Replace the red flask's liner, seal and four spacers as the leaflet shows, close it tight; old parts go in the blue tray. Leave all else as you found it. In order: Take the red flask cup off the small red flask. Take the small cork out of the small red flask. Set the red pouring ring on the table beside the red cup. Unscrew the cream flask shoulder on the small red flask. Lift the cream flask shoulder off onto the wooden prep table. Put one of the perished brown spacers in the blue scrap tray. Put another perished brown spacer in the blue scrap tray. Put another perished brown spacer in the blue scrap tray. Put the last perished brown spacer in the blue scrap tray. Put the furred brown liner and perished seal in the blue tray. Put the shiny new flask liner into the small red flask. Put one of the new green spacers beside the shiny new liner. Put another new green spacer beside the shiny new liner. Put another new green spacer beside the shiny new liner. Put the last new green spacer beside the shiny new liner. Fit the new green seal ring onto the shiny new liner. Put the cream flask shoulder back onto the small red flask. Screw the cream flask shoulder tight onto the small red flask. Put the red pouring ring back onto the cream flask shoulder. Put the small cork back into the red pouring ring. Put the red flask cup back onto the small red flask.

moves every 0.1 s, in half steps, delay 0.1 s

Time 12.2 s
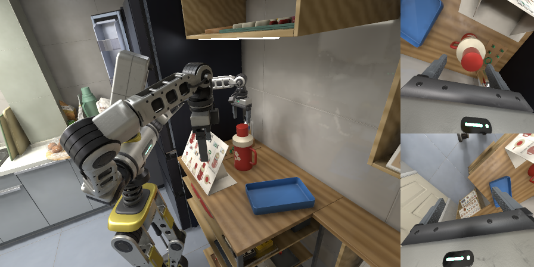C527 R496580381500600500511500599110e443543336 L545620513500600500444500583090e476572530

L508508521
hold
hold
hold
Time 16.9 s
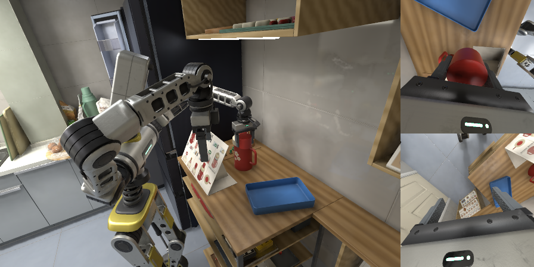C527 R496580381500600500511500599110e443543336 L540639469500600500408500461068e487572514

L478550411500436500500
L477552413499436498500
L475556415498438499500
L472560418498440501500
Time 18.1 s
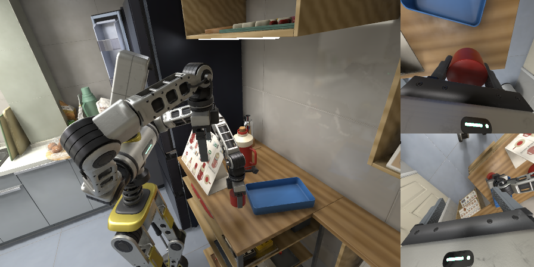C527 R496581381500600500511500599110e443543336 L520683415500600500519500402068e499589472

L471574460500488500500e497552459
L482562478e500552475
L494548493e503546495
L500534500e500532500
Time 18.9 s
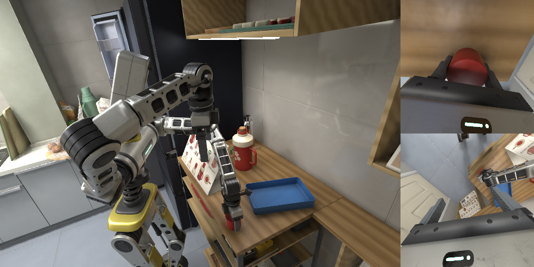C527 R496581381500600500511500599110e443543336 L516700410500600500524500403068e499604466

hold
L500500500500500500518
hold
hold
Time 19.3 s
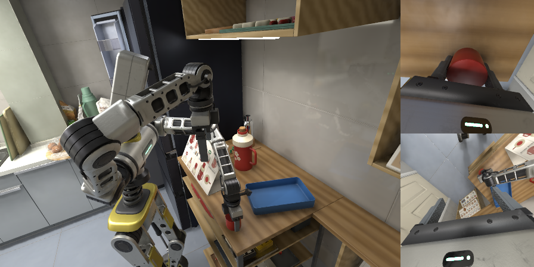C527 R496581381500600500511500599110e443543336 L516700410500600500524500403086e499604466

hold
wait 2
L500480500
L500460500
L500448500
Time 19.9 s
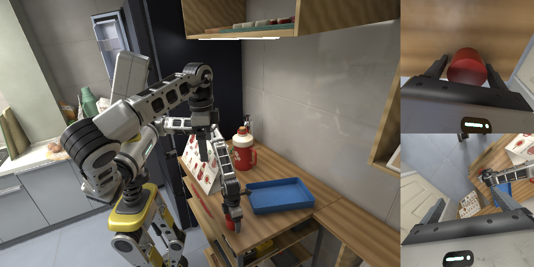C527 R496581381500600500511500599110e443543336 L516697410500600500524500403086e499601467

L500446500
L503442503
L504438507500500500496
L511432526
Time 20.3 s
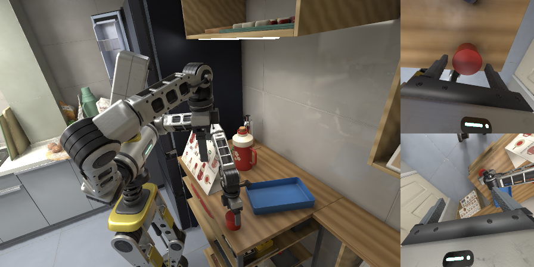C527 R496581381500600500511500599110e443543336 L516685410500600500524500403086e499592471

L522426550
L530424565
L536428571
L538434575504494499500
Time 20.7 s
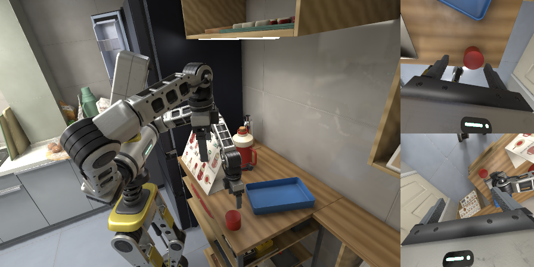C527 R496581381500600500511500599110e443543336 L521669421500600500524500403082e498582485

L541438578506486498500
L542440582508482498500
L543442584510478497500
L542446586512474497500e482468532
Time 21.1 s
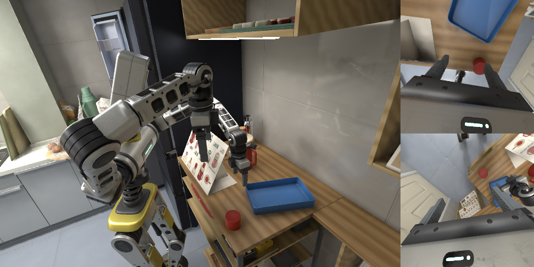C527 R496581381500600500511500599110e443543336 L530655439502600504535503406082e494575497

L542448588514472496500
L540448589515472494500
L539450591515470494500e486490533
L535452594514468492500e487496537
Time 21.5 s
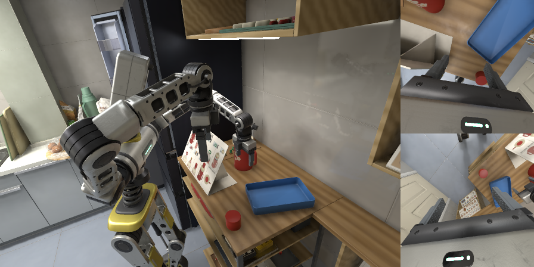C527 R496581381500600500511500599110e443543336 L539643459503599515554511416082e491570504

L534454597514466490500e486494533
L529454600515466488500e485498535
L523456602517464487500e483498536
L515458604517462485500e480490532
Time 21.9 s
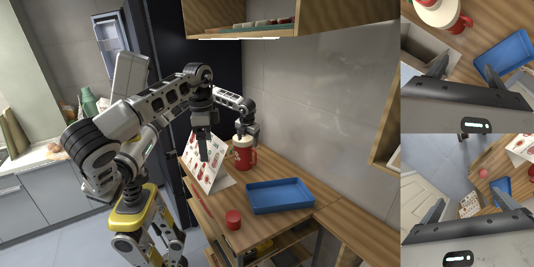C527 R496581381500600500511500599110e443543336 L546633480506596526575513435082e487570512

L509462603516460483500e477494537
L499466604517458479500e474500544
L491472600519458478500e472498543
L487486576517462479500
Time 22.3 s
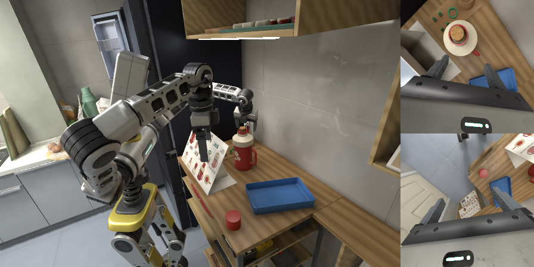C527 R496581381500600500511500599110e443543336 L547624504508591540593508463082e481569521

L488496549514470482500
L492500525508484490500
hold
hold
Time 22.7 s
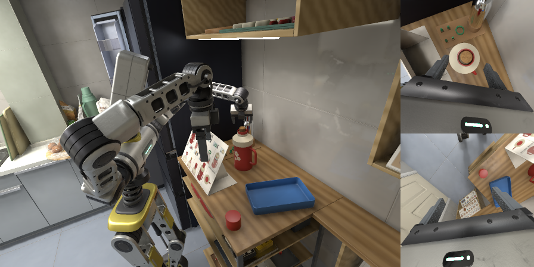C527 R496581381500600500511500599110e443543336 L545623513510587549598500481082e479568524

hold
L502520506
L501542512e506530515
L502556516e507538519
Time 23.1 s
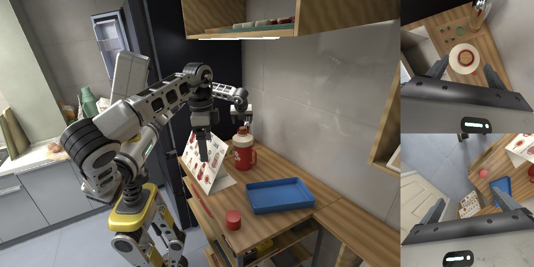C527 R496581381500600500511500599110e443543336 L545626514510587549598500481082e479571526

L503562518e507540517
L502558516e506538515
L503550512e505532511
L503536510
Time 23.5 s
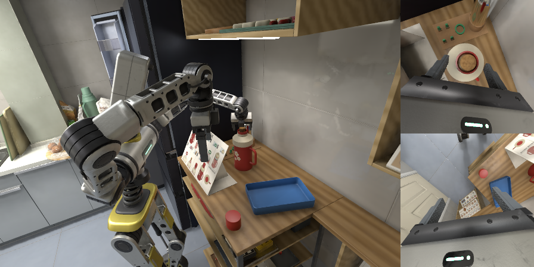C527 R496580381500600500511500599110e443543336 L546639517510587549598500481082e481579529

L502526508
hold
L500504500
hold
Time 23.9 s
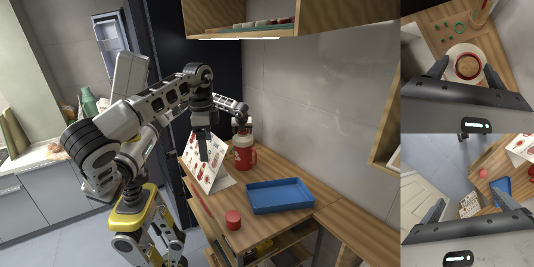C527 R496581381500600500511500599110e443543336 L546644519510587549598500481082e481581529

L498500501500500500460
L500500500500500500460
L500500500500500500460
L500500500500500500490
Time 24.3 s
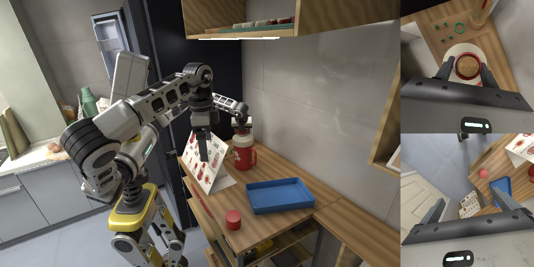C527 R496581381500600500511500599110e443543336 L546644519510587549598500481058e481581529

L500500500500500500490
L500500500500500500490
hold
hold
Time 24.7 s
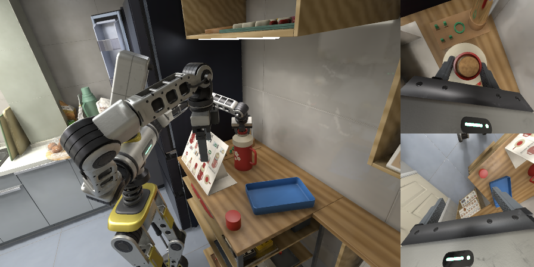C527 R496581381500600500511500599110e443543336 L546644519510587549598500481058e481581529

hold
hold
hold
L500486500
L500472500
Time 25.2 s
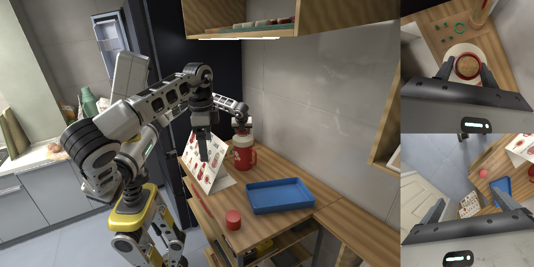C527 R496581381500600500511500599110e443543336 L546644519510587549598500481058e481581529

L501458498500502500500
L502454491499508498500
L512470468501524498500
L521488445501542498500
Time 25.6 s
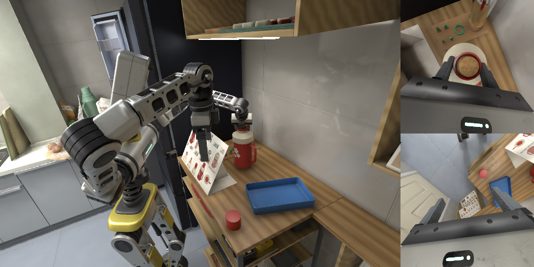C527 R496580381500600500511500599110e443543336 L547636516514587548596500472058e480578529

L524496425500552500500
L519496416500554500500
L512494414500556500500e507490486
L508492419500556500500e502488491
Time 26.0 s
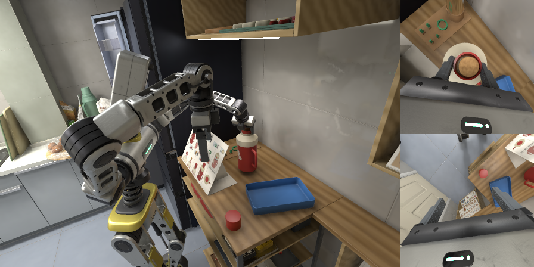C527 R496581381500600500511500599110e443543336 L551636501530587540580500440058e482577526

L504500439500548500500e501496498
L503512458500536500500e502506501
L501524479500518500500e502510501
L500526494500506500500e504510499
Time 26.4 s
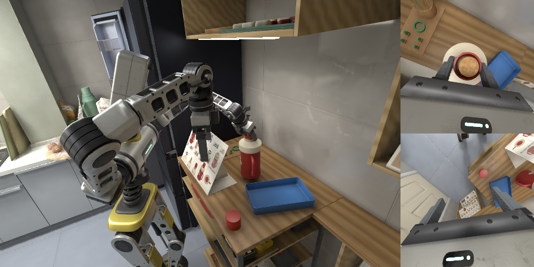C527 R496581381500600500511500599110e443543336 L553639489541587528556500417058e482578526

L498524501e504508499
L498516501
L498506499
hold
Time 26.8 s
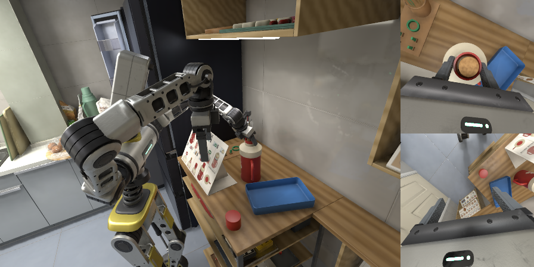C527 R496581381500600500511500599110e443543336 L553644489541587528556500417058e483579526

hold
hold
L500500500500500500520
hold
hold
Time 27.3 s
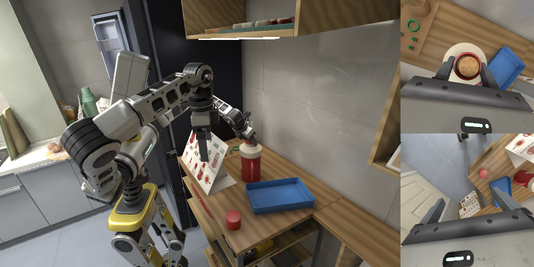C527 R496581381500600500511500599110e443543336 L553644489542586528556500417073e483579525

L498502501
hold
hold
hold
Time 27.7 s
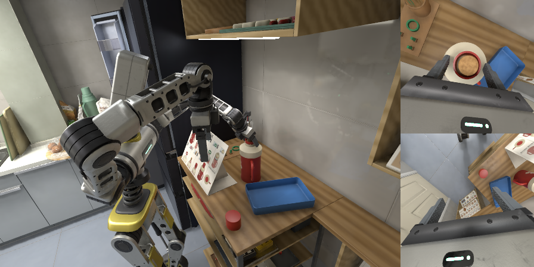C527 R496581381500600500511500599110e443543336 L553644489542587528556500417078e483579526

hold
hold
hold
hold
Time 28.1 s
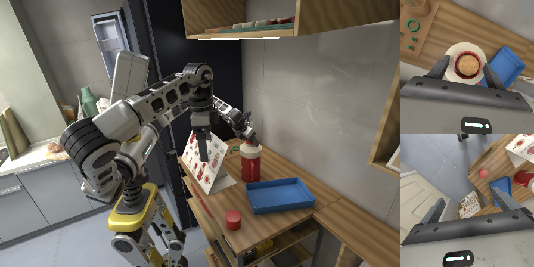C527 R496581381500600500511500599110e443543336 L553644489541587528556500417078e483579526

R508514514502494499460e516510498 L498484499
R520530530506488498460e534520497 L493468496
R533548547510480497460 L492458492
R541562561514470496476 L490454492
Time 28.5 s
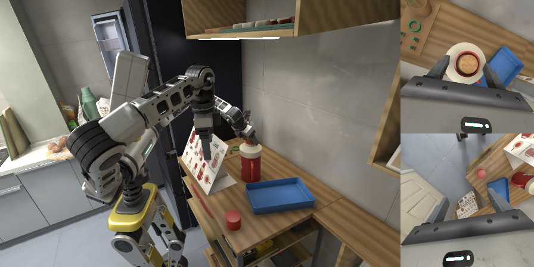C527 R499585386501600503504497600070e449546336 L552639488542587528556500417078e482577526

R545570569515462494500 L490452492
R548570570516458492500 L490452494499500502500
R548570570520458489500e552536515 L497458497490500515500
R548570570519458487500e550538516 L504464501482500525478
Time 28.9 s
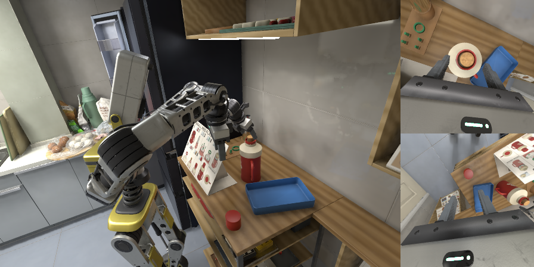C527 R509600400503599515475486596050e461554339 L549629486540588527555500417078e480574526

R548570570519456487500e551544520 L505474505481500528500
R546570573519456485500 L505484503483500523500
R546570573518460483500 L502492501491500513500
R546568573516462481500 L500496500497500505500
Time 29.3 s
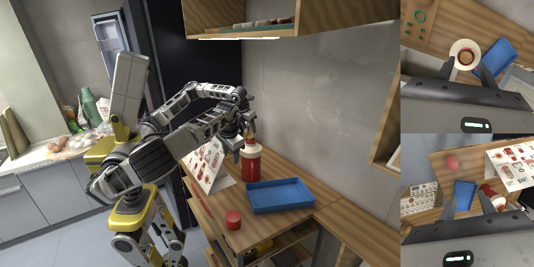C527 R520616416505595530444478580050e473565345 L551623487522596514556500417056e482574524

R546568573515462479500
R546568573515462479500e541556539
R546570571515464479500e536556542
R544570571515466479500
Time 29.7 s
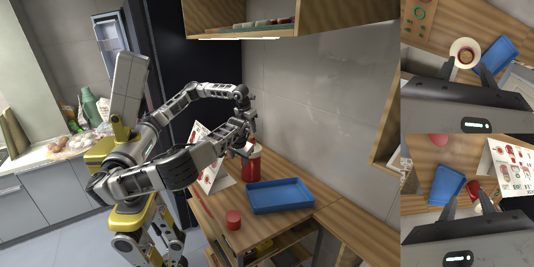C527 R531633434508589544419481555050e482577353 L550623487521597514556500417056e482574524

R544568571515468477500
R546568571512468476500
R544568571512470476500
R540562566512472476500
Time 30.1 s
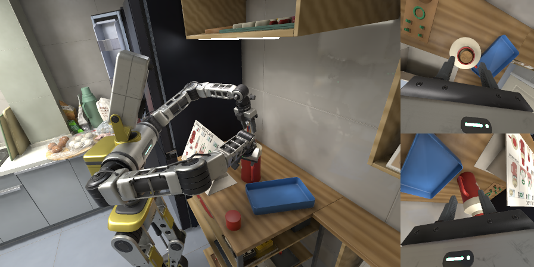C527 R539647448510584553407489534050e488594365 L550623487522597514556500417056e482574524

R532548549509478481500
R521534534507486486500 L500500500
R510518516
hold
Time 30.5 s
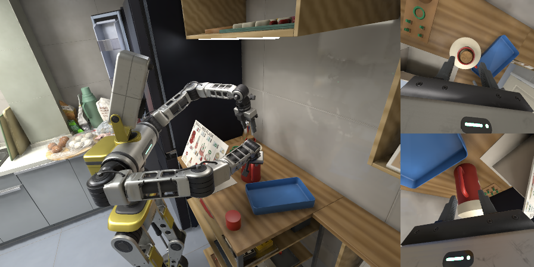C527 R545656458511579560402499519050e489604374 L550623487522597514556500417056e482574524

R502500499
hold
R502500499500500500492
hold
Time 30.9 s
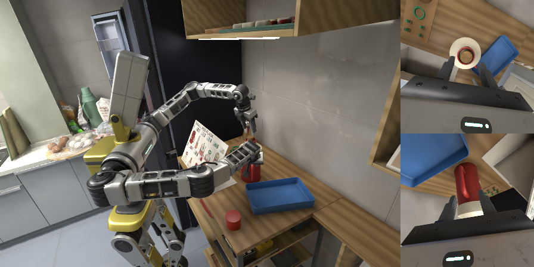C527 R545657458512579560402500520042e489604374 L550623487522597514556500417056e482574524

hold
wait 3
R500496500
R497484490e501482487
R496472478
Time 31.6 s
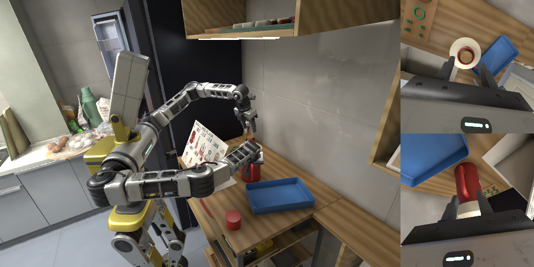C527 R545655457512579560402499520042e489602373 L551623487522597514556500417056e482574524

R496464470
R494460469
R493456467499498498500
R488456464499498496500
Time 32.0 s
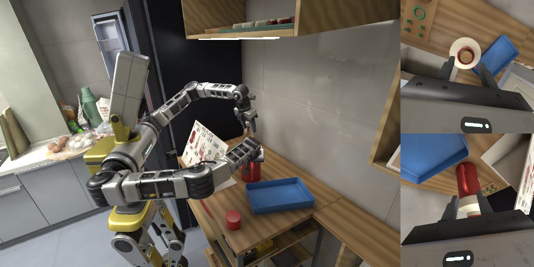C527 R544646450512579560402500519042e488597364 L550623487522597514556500417056e482574524

R476454455498494492500e486462440
R462452444497490488500e479452427 L500500500
R452450436494488487500e470456419
R447450431494488485500e463462417
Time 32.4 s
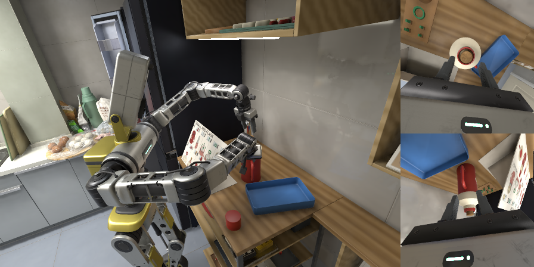C527 R536636438515579559401509513042e483588349 L550623487522597514556500417056e482574524

R447450431493488483500e458464420
R447448431494486485500e453466426
R447446431492486486500
R449446431492486484500
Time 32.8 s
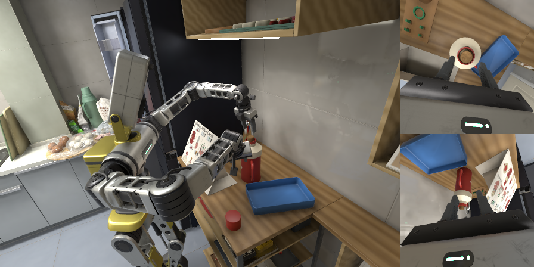C527 R524624423520580557402522503042e473580332 L550623487522597514556500417056e482574524

R450446430492486484500
R450446430492486484500
R450444430492486484500
R449444431492486484500e435492451
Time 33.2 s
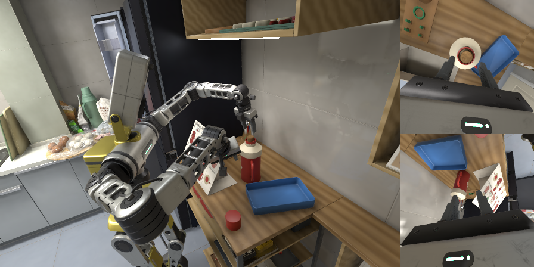C527 R513612408525580554407535492042e460578318 L550623487521597514556500417056e482574524

R450448435492486486500e434492455
R453452440493490489500
R462462452495494495500
R475476467498496499500
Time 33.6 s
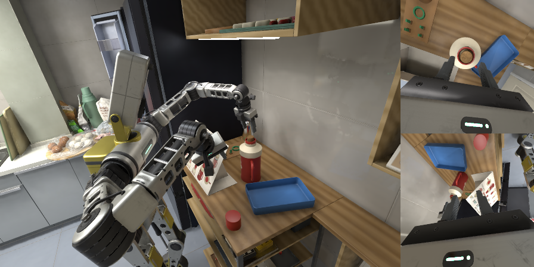C527 R502601394528581552411542483042e447577310 L550623487522597514556500417056e482574524

R490488484
R497496497
hold
hold
B500500501
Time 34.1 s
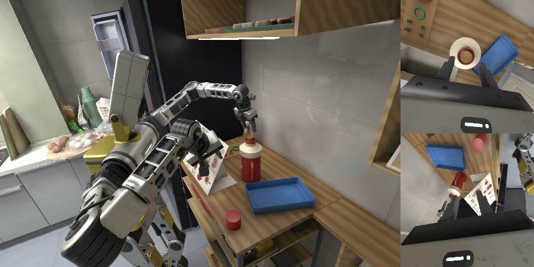C527 R501600393528581552411542483042e445578309 L550623487522597514556500417056e482574524

B500500511
B500500528
L499500504 B500500544
R501500504 B500500553
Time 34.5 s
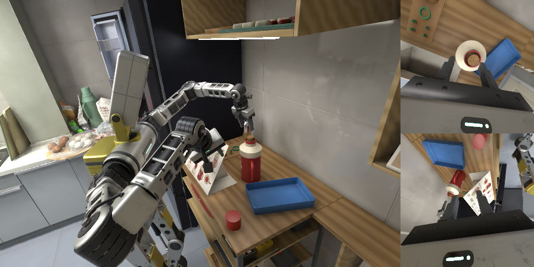C527 R504600402522581555413542474042e454578312 L544623501520597516564500423056e474574529

B500500553
B500500543
B500500526
hold
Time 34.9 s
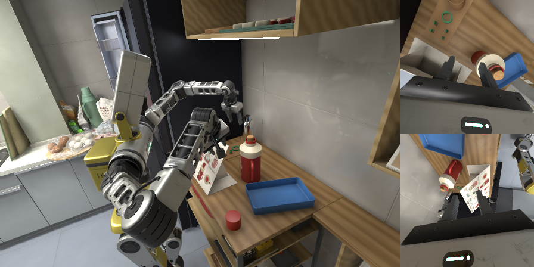C527 R506600414516581557416542465042e469578320 L535623516518597518571499430056e461574538

R499500496 L501500496
hold
hold
hold
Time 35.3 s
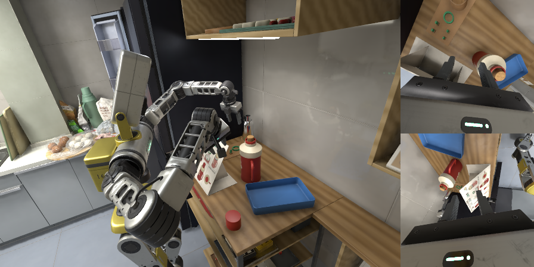C527 R506600413516581557416542465042e469578319 L535623515518597518571500430056e461574537

hold
hold
R509512510500500500508 L510500483500504500500
R522528521 L521500461500514500500
R535544532501502504500 L533498437501536502500
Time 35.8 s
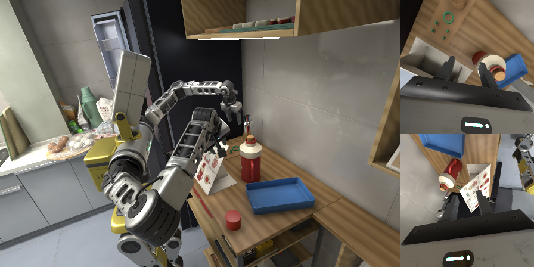C527 R507602415517581557416542465050e471578321 L537623513519597518570500428056e463573535

R546556542502506506500 L540496419501554502500
R550564549503512510500 L545496413500560500500
R551566553506516513500e543508544 L547500419499558498500
R551564553506516515500 L537504438499538498500
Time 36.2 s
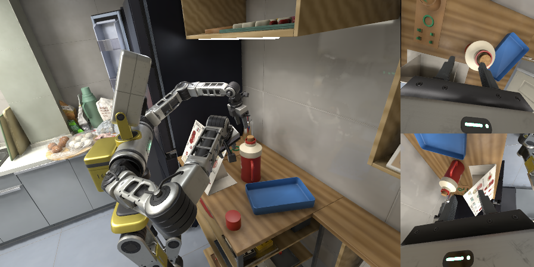C527 R518614424515581557412537470050e480580329 L546622495523597509536500407056e472574525

R551564553507518517500 L527506462499516498500
R550564555507518519500 L514502482
R550566555505518517500
R550564555505518517500 L500500500500500500500
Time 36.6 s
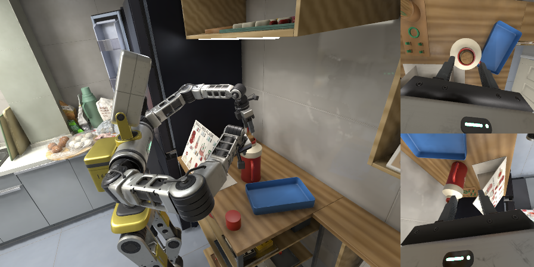C527 R529629436511580559405525483050e490586341 L551623488525597506524500403056e475575521

R550564555505520517500e533528564
R552566555505520517500e531530568
R551564553505518517500
R548564549505516517500
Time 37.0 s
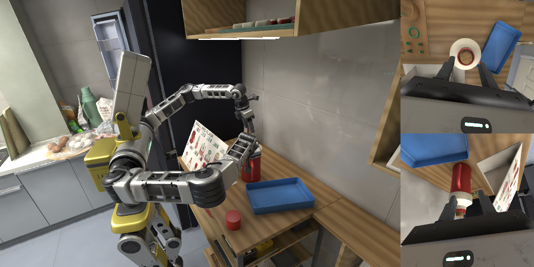C527 R540643448508580560401512498050e497594357 L551623488525597506524500403056e475575521

R543560546504516515500
R531546537503514512500
R517530524502510508500
R507514513501506504500
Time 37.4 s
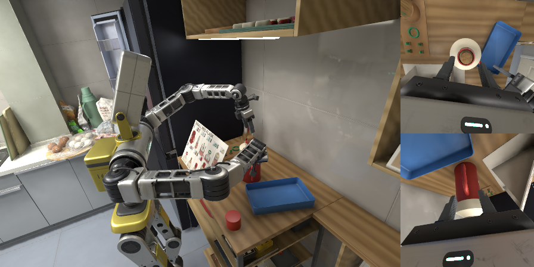C527 R548655457506579561400501508050e500602369 L551623488525597506524500403056e475575521

hold
R500500500
hold
R501502502 L501504502
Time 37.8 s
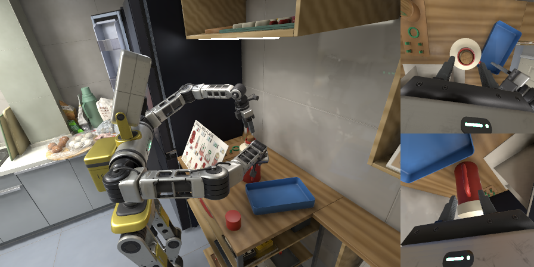C527 R548656458506579561400500510050e500603369 L551623488525597506524500403056e475575521

R503512510 L502520501
R503524518 L505540503
R505534526 L507550502
R504538530 L507552502
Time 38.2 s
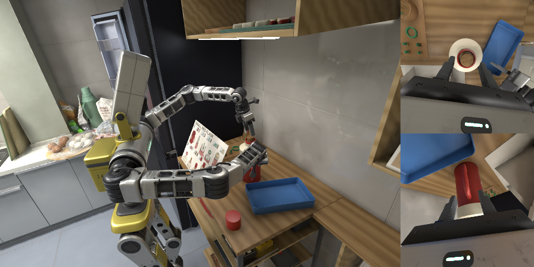C527 R549661462506579561400500510050e500606374 L552631488525597506524500403056e476579522

R503534526e499516533 L506540500
R502528522 L504526501
R500520516 L502512499
R501514512
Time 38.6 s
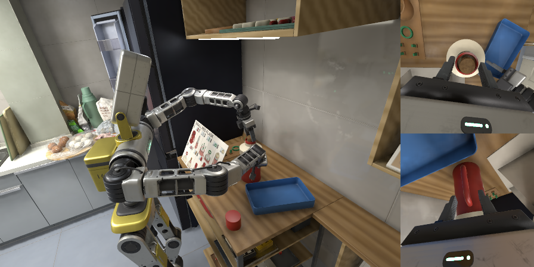C527 R549668467506579561400500510050e499609380 L553637488525597506524500403056e477581522

R502508506
hold
L500500500
L500500500500502500460
